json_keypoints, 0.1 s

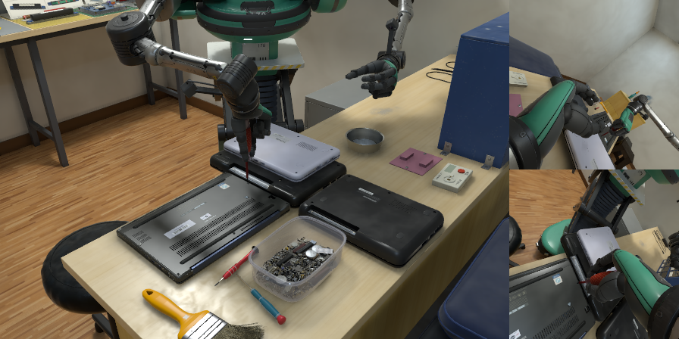R 490 -71 99, 11 3 -99, -96 27 -10, 9, tips 16 33 124, 24 58 126, 6 56 125, -10 43 56, -22 42 51. L 364 211 207, 37 -93 -2, -93 -36 -3, 42, tips 15 -18 124, 23 -75 126, 6 -75 125, -10 -40 66, -21 -39 60. Base. Camera 1373 -137 584, -85 8 -51, 11 99 -2
{"right": {"points": [477.5, -73.8, 218.5, 504.5, -74.7, 100.7, 476.3, -66.6, 97.9], "thumb": [15.6, 32.7, 124.2], "index": [23.6, 58.1, 125.6], "middle": [5.9, 56.2, 124.8], "ring": [-9.8, 43.5, 55.8], "little": [-21.6, 42.3, 50.5]}, "left": {"points": [319.7, 322.9, 209.3, 334.8, 199.9, 205.8, 392.3, 222.5, 207.8], "thumb": [14.5, -18.1, 124.5], "index": [23.2, -74.8, 125.6], "middle": [5.9, -74.9, 125.4], "ring": [-10.2, -40.4, 66.1], "little": [-21.4, -38.8, 59.6]}, "base": [0.0, 0.0, 0.000]}

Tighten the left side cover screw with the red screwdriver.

{"right": {"points": [478.7, -76.9, 218.3, 499.6, -69.6, 99.9, 479.2, -71.8, 97.9], "thumb": [18.1, 48.9, 119.0], "index": [21.6, 47.7, 121.3], "middle": [5.9, 53.2, 123.6], "ring": [-9.9, 43.6, 55.7], "little": [-21.2, 42.4, 50.5]}, "left": {"points": [319.4, 322.9, 209.2, 334.3, 200.0, 205.7, 392.1, 222.6, 207.7], "thumb": [14.6, -18.2, 124.5], "index": [23.2, -74.9, 125.5], "middle": [5.9, -75.0, 125.4], "ring": [-10.2, -40.5, 65.6], "little": [-21.1, -38.8, 59.6]}}
